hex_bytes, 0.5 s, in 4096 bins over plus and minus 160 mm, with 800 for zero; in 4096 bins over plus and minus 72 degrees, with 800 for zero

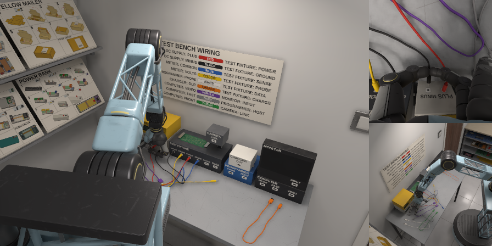R -138 950 1234, -4 99 12, -90 -9 42, 0, tips 0 -14 158, 30 117 163, 0 7 160, -30 126 155. Base. Camera 975, 1 52 86, 100 -2 0

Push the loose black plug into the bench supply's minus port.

7627F9829800800800FFF8008008008007DC81D800800800800800800800800800
